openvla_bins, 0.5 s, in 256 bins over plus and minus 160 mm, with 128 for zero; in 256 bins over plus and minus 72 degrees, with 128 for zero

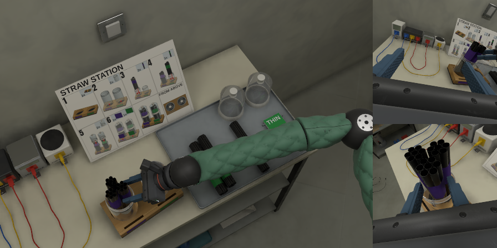R -175 201 1289, -84 33 44, -10 -88 47, 46. L -294 459 1080, -42 -73 54, 90 -43 12, 110. Base. Camera 1407, -2 -48 -88

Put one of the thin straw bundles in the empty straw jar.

185 110 123 145 129 119 106 128 128 128 128 128 128 255 128 128 128
